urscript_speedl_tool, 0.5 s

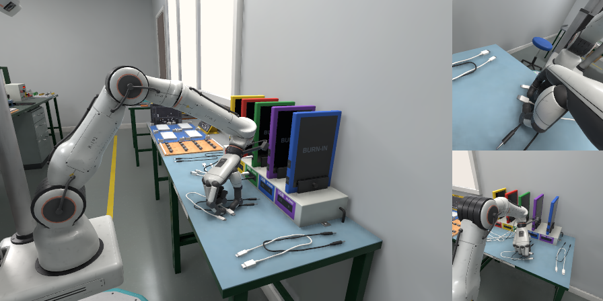R 16 453 739, 16 97 -20, -78 0 -63, 8, tips 24 46 154, 25 88 156, 9 61 105, -14 57 94, -31 55 85. Base. Camera 452, 1 30 95, 100 -2 0

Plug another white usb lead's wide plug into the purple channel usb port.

speedl(in_tool([-0.027, -0.001, 0.000, 0.00, 0.00, 0.00]), a=5)
rq_move(240)
set_thumb([0.000, 0.000, 0.000])
set_index([0.000, 0.000, 0.000])
set_middle([0.000, 0.000, 0.000])
set_ring([0.000, 0.000, 0.000])
set_little([0.000, 0.000, 0.000])
set_base([0.000, 0.000, 0.000])
